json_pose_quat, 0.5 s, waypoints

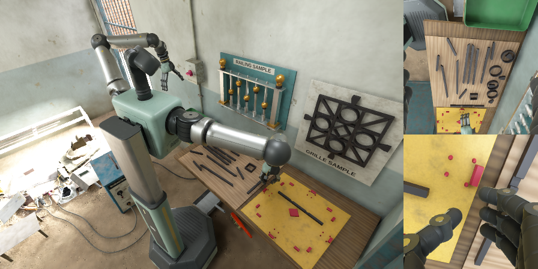R 366 -502 73, 0 0 -100, -16 99 0, 18, tips 0 -18 145, 23 17 147, 0 17 147, -23 16 147. L 444 244 488, 5 -17 -98, 98 -17 8, 126, tips 0 76 145, 23 -74 147, 0 -74 147, -23 -74 147. Base. Camera -403 -732 1058, 57 53 -63, 61 -78 -10
{"right": {"position": [0.366, -0.502, 0.073], "rotation": [0.002, 0.079, -0.997, 0.001], "gripper": 0.018, "thumb": [0.000, -0.018, 0.145], "index": [0.023, 0.017, 0.147], "middle": [0.000, 0.017, 0.147], "ring": [-0.023, 0.016, 0.147]}, "left": {"position": [0.444, 0.244, 0.488], "rotation": [0.083, 0.764, 0.638, -0.036], "gripper": 0.126, "thumb": [0.000, 0.076, 0.145], "index": [0.023, -0.074, 0.147], "middle": [0.000, -0.074, 0.147], "ring": [-0.023, -0.074, 0.147]}, "base": [0.000, 0.000, 0.000]}

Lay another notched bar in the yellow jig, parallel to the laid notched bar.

{"right": {"position": [0.374, -0.450, 0.057], "rotation": [0.001, -0.099, -0.995, -0.001], "middle": [0.000, 0.016, 0.147]}}
